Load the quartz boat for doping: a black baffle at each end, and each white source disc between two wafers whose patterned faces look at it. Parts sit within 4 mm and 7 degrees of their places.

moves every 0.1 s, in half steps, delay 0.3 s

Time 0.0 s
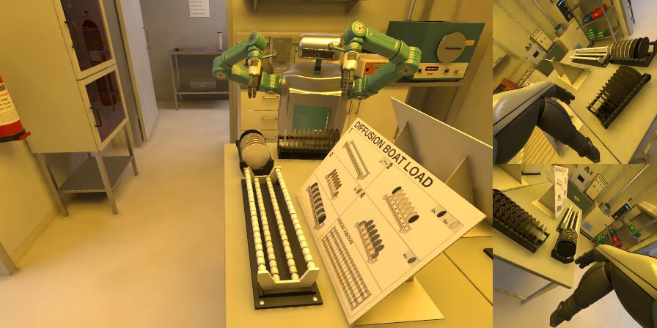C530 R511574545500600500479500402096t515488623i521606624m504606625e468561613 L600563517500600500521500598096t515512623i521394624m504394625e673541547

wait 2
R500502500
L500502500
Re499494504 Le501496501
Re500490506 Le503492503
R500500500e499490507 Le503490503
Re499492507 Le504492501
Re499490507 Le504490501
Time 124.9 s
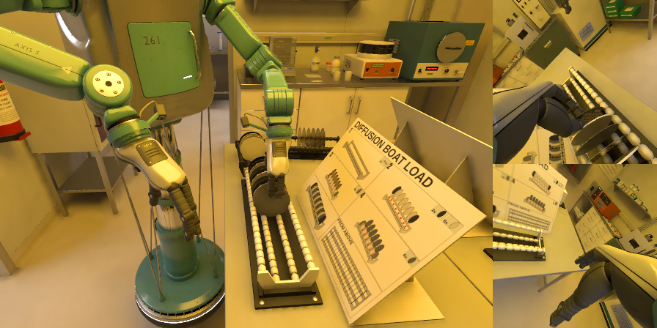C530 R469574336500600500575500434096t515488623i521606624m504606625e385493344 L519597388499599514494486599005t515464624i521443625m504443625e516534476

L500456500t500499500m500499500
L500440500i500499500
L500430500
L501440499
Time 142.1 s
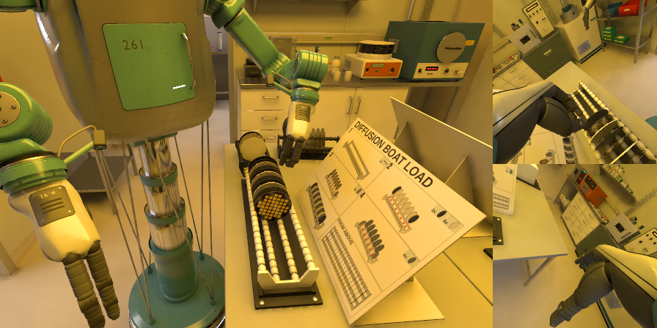C530 R451574304500600500564500423096t515488623i521606624m504606625e370493324 L525570393477597512500487599006t515464624i521443625m504442625e530538481

L508460595502498518500
L508474600500498520500e488462598
L510490605500498520500e473466599
L510506605500498520500e461472594
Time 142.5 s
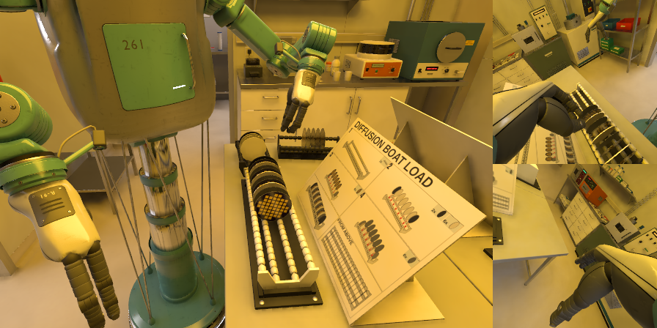C530 R451574304500600500564500423096t515488623i521606624m504606625e370493324 L527557411466593512500487599007t515464624i521443625m504442625e533530499

L508522603502498518500e449486581
L508536597502498518500
L508548595499498518500
L509560590500496517500
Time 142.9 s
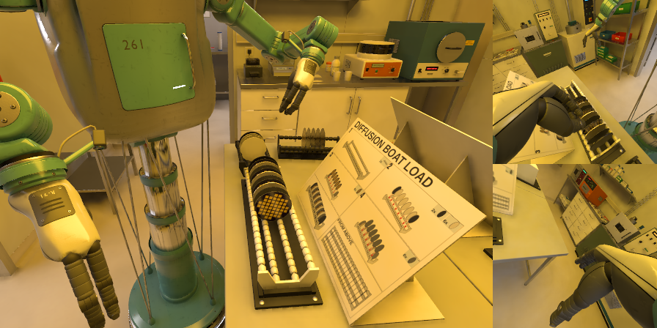C530 R451574304500600500564500423096t515488623i521606624m504606625e370493324 L528555433453588510500488599007t515464624i521443625m504442625e524524519

L508568586502496518500
L508574581502498518500
L506578576500498517500
L505582572499498516500
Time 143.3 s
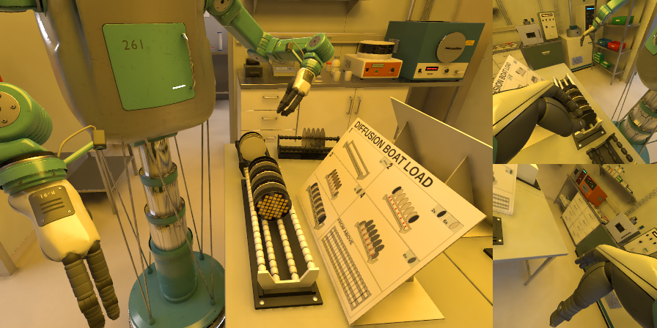C530 R451574304500600500564500423096t515488623i521606624m504606625e370493324 L529566453442581508499489599007t515464624i521443625m504442625e512527527

L499578558500498514500
L492566540502500510500
L486550523500500506500
L485532510
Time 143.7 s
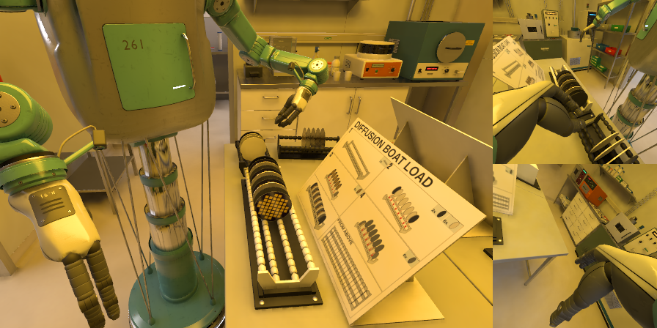C530 R451574304500600500564500423096t515488623i521606624m504606625e370493324 L530582469432573506498490600007t515464624i521443625m504442625e507531527

L489516503
hold
hold
L500500500
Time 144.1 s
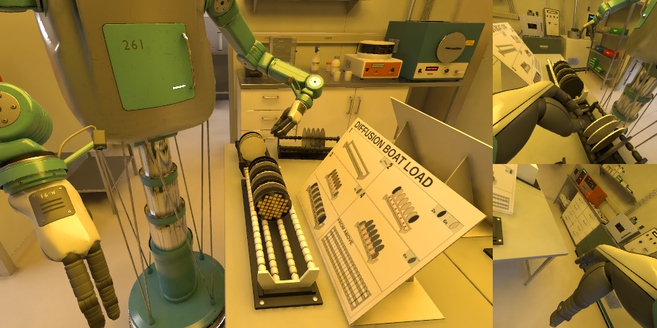C530 R451574304500600500564500423096t515488623i521606624m504606625e370493324 L527592473429570505498491600007t515464624i521443625m504442625e505533526

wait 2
L489512497
L477524497
L469532498
L466534498
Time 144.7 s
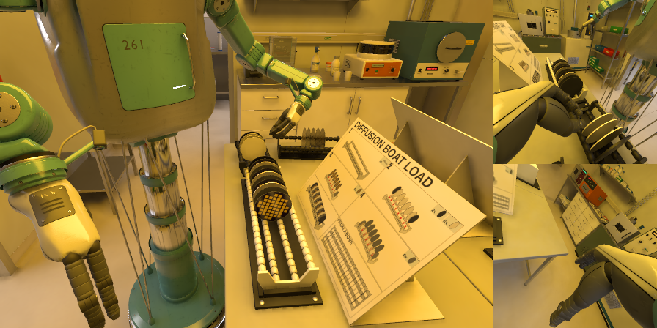C530 R451574304500600500564500423096t515488623i521606624m504606625e370493324 L526592473429570506498490600007t515464624i521443625m504442625e504533526

L469530498
L477522497
L484516499
L489512497
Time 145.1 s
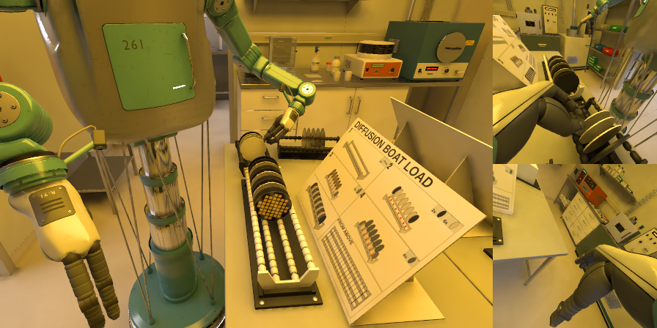C530 R451574304500600500564500423096t515488623i521606624m504606625e370493324 L519599472429570506498490600007t515464624i521443625m504442625e500536526

hold
hold
hold
hold
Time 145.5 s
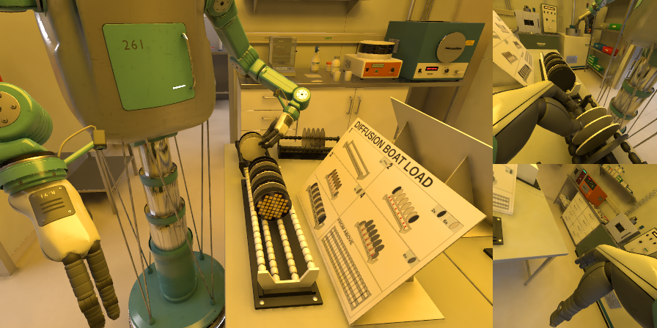C530 R451574304500600500564500423096t515488623i521606624m504606625e370493324 L516602472429570506498490600006t515464624i521443625m504442625e498537526

Lt500498500i500503500m500502500
Lt500496500i500505500m500504500
Li500506500m500504500
Lt500501500i500505500m500505500
Lt500499500i500502499m500499500
L500496503492492500500t500495498i500503498m500500499
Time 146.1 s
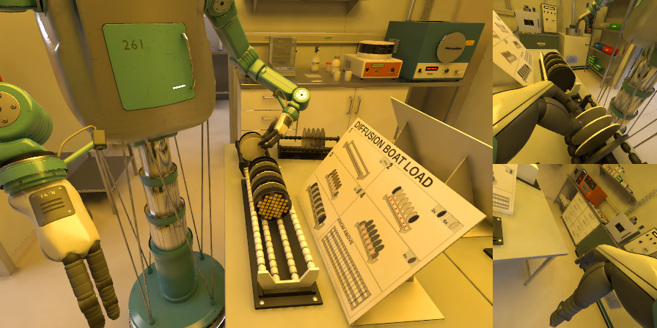C530 R451574304500600500564500423096t515488623i521606624m504606625e370493324 L516602472429570506498490600001t515462624i521446626m504445625e498537526

L499492507482482499500t501490497i500505497m500501499
L497490509480478497500t501487496i500504498
L497486506480480497500i500503498
L497472503487488499500i500505498m500502500
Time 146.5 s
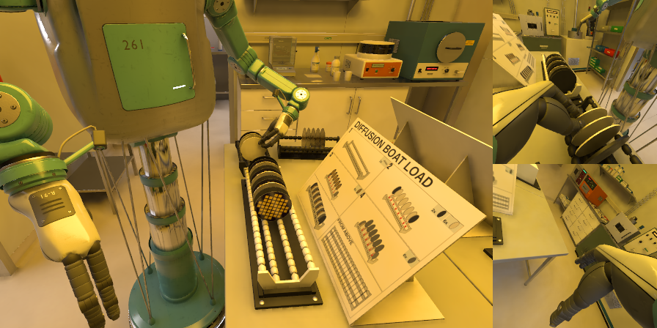C530 R451574304500600500564500423096t515488623i521606624m504606625e370493324 L516601472429571496492497600000t515463624i521450625m504446624e495537527

L500454500m500502499
L501430499
L500414494
L503410472
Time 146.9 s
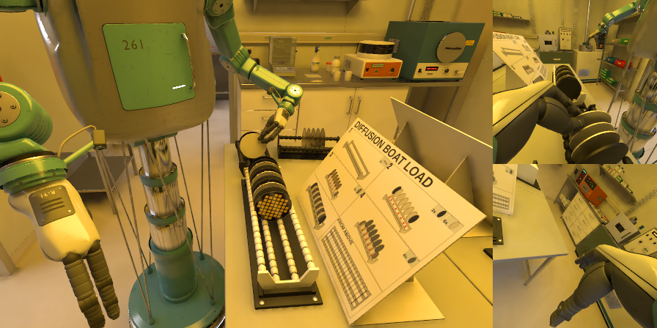C530 R451574304500600500564500423096t515488623i521606624m504606625e370493324 L516595472431571483482506598000t515462624i521451625m504447625e488536530

L505414446500500500500
L508432421500502497500
L509454402500502494500
L510470392
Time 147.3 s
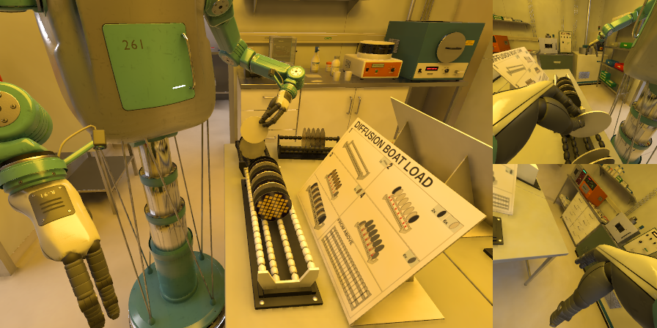C530 R451574304500600500564500423096t515488623i521606624m504606625e370493324 L517576466432571484482506598000t515462624i521451625m504447625e489530534

L510480390499500496500
L512488388500500494500
L513492387500500494500
L513494387499500493500
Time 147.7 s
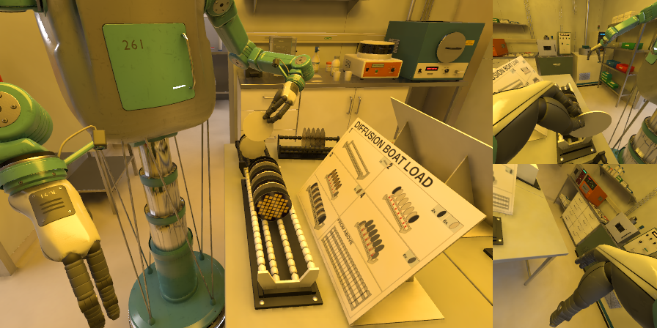C530 R451574304500600500564500423096t515488623i521606624m504606625e370493324 L519569444434574485484506599000t515462624i521451625m504447625e501534527

L510494387499500493500
L510494387500500494500
L512496388500500494500
L513498387499500493500t503489496i499503498m500504498
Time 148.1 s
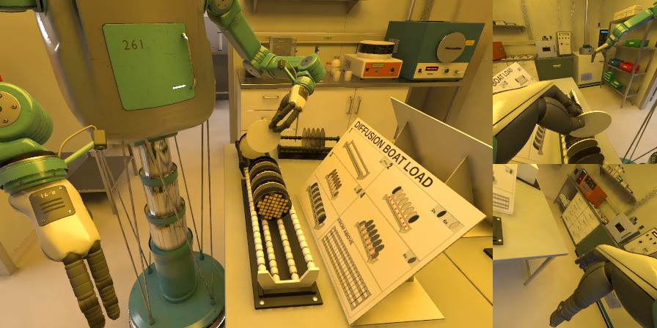C530 R451574304500600500564500423096t515488623i521606624m504606625e370493324 L521567419437576486486506599000t515462624i521451625m504447625e515539512

L510502387499500493500
L510514390500500494500
L509534399500500494500
L506568431
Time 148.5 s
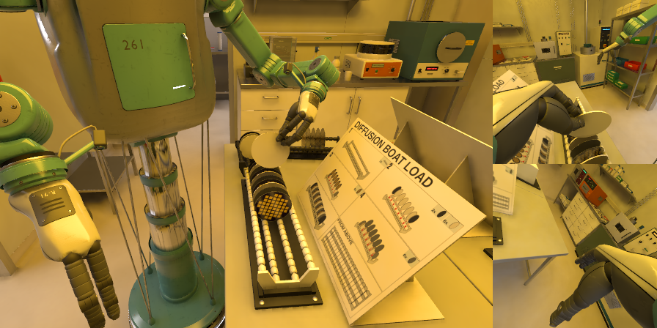C530 R451574304500600500564500423096t515488623i521606624m504606625e370493324 L524567395440579487487507599000t515462624i521451625m504447624e523543490

L502594466
L500594489
L499578499
L499552501500500497500
